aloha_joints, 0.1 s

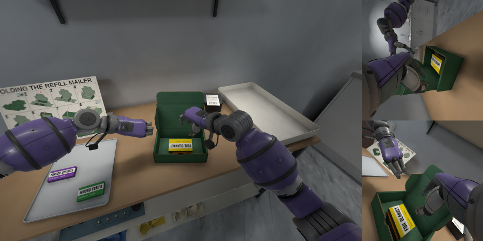R joints 37 25 -32 109 38 -54 0, 506 -19 177, 32 28 -90, 68 59 43, 24, tips 15 19 125, 15 73 126, 6 44 74, -10 40 66. L joints 58 55 -62 95 110 -36 -109, 516 141 149, 68 -25 -69, 27 96 -8, 3, tips 16 -33 122, 17 -59 123, 6 -43 73, -10 -41 65. Torso joints 527. Base. Head 0 42. Camera 103 0 579, 74 0 -67, 0 -100 0
[1.019, 0.957, -1.079, 1.661, 1.927, -0.631, -1.911, 0.03, 0.016, -0.033, 0.122, 0.017, -0.059, 0.123, 0.006, -0.043, 0.073, -0.010, -0.041, 0.065, 0.647, 0.437, -0.555, 1.909, 0.670, -0.936, 0.005, 0.25, 0.015, 0.019, 0.125, 0.015, 0.073, 0.126, 0.006, 0.044, 0.074, -0.010, 0.040, 0.066, 0.527, 0.000, 0.000, 0.000, 0.000, 0.733]

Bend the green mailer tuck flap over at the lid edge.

[1.032, 0.955, -1.089, 1.635, 1.956, -0.660, -1.776, 0.03, 0.015, -0.031, 0.123, 0.015, -0.062, 0.124, 0.006, -0.043, 0.073, -0.010, -0.041, 0.065, 0.598, 0.366, -0.523, 2.045, 0.398, -1.092, 0.214, 0.24, 0.015, 0.020, 0.124, 0.015, 0.073, 0.126, 0.006, 0.044, 0.074, -0.010, 0.040, 0.065, 0.527, 0.000, 0.000, 0.000, 0.001, 0.733]
